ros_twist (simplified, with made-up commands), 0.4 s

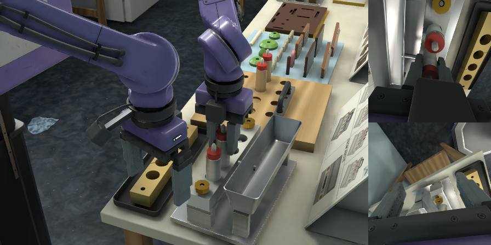R 517 -75 195, 0 0 -100, -99 16 0, 94. L 518 132 134, 0 0 -100, -99 -11 0, 27. Base. Camera 901 -550 724, -47 68 -57, 83 55 -3

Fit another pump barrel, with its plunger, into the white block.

right_twist: {linear: {x: 0.000, y: 0.000, z: 0.000}, angular: {x: 0.00, y: 0.00, z: 0.00}}
right_gripper: {position: 0.094}
left_twist: {linear: {x: 0.001, y: -0.002, z: -0.027}, angular: {x: 0.00, y: 0.00, z: 0.00}}
left_gripper: {position: 0.017}
cmd_vel: {linear: {x: 0.000, y: 0.000}, angular: {z: 0.000}}
